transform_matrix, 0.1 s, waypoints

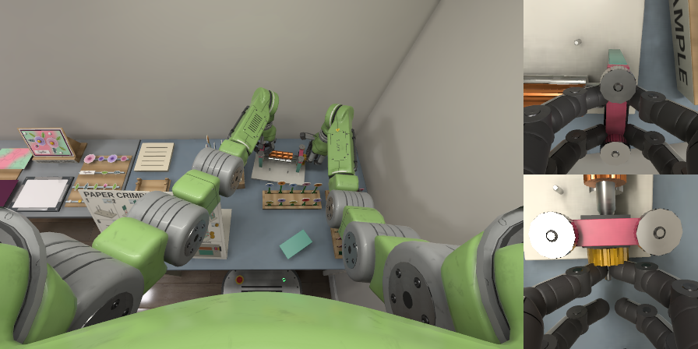R 585 -212 80, 3 14 -99, 99 -16 1, 0, tips 18 -9 146, 18 7 144, -18 11 146, -18 -9 146. L 617 -8 103, 0 1 -100, 16 99 1, 8, tips 19 16 146, 18 -7 145, -18 -8 145, -18 17 146. Base. Head 0 62. Camera 98 -3 850, 47 0 -88, 0 -100 0
right matrix: 0.160 0.987 0.029 0.585 0.976 -0.163 0.143 -0.212 0.146 0.006 -0.989 0.080; gripper: 0.000; thumb: 0.018 -0.009 0.146; index: 0.018 0.007 0.144; middle: -0.018 0.011 0.146; ring: -0.018 -0.009 0.146
left matrix: -0.987 0.163 0.001 0.617 0.163 0.987 0.013 -0.008 0.001 0.013 -1.000 0.103; gripper: 0.008; thumb: 0.019 0.016 0.146; index: 0.018 -0.007 0.145; middle: -0.018 -0.008 0.145; ring: -0.018 0.017 0.146
base: 0.000 0.000 0.000
head: 0.000 1.081

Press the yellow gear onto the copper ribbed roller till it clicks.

right matrix: 0.149 0.988 0.030 0.583 0.976 -0.152 0.156 -0.218 0.159 0.006 -0.987 0.076; gripper: 0.005; thumb: 0.019 -0.010 0.147; index: 0.018 0.011 0.146; ring: -0.018 -0.009 0.145
left matrix: -0.988 0.155 -0.001 0.617 0.155 0.988 0.001 -0.004 0.001 0.000 -1.000 0.103; gripper: 0.000; thumb: 0.019 -0.023 0.121; index: 0.018 0.036 0.108; middle: -0.018 0.034 0.108; ring: -0.018 -0.034 0.106
head: 0.003 1.079
